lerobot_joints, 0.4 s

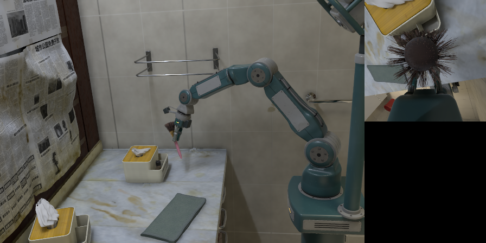R joints 22 34 83 17 47 -8, 619 -189 167, 34 10 -94, -36 -91 -23, 13. Base. Camera 276 1415 873, 18 -92 -36, -98 -16 -7
{"j1.pos": 21.6, "j2.pos": 34.2, "j3.pos": 83.3, "j4.pos": 17.4, "j5.pos": 47.2, "j6.pos": -8.4, "grip.pos": 19, "forward.pos": 0.0, "left.pos": 0.0, "turn_left.pos": 0.0}

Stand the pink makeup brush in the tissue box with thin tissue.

{"j1.pos": 20.1, "j2.pos": 35.7, "j3.pos": 81.0, "j4.pos": 17.7, "j5.pos": 38.2, "j6.pos": -20.9, "grip.pos": 0, "forward.pos": 0.0, "left.pos": 0.1, "turn_left.pos": 0.0}
